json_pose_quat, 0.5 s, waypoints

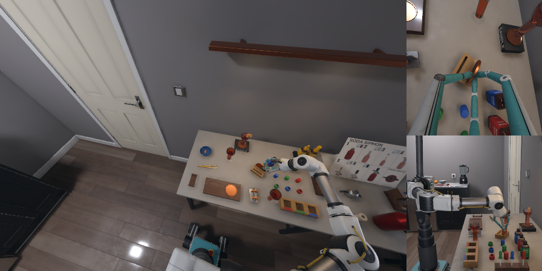R 683 -249 73, 19 46 -87, 92 -39 0, 4, tips 0 -10 200, 7 4 200, -6 4 200. Base. Camera 131 16 980, 58 22 -78, 34 -94 -1
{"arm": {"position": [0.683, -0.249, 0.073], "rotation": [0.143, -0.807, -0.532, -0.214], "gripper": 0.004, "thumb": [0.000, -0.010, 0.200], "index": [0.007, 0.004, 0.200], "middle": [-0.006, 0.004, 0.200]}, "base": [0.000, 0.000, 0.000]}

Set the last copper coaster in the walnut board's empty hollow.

{"arm": {"gripper": 0.052, "thumb": [0.000, 0.022, 0.183], "index": [-0.032, -0.019, 0.175], "middle": [0.033, -0.019, 0.174]}}
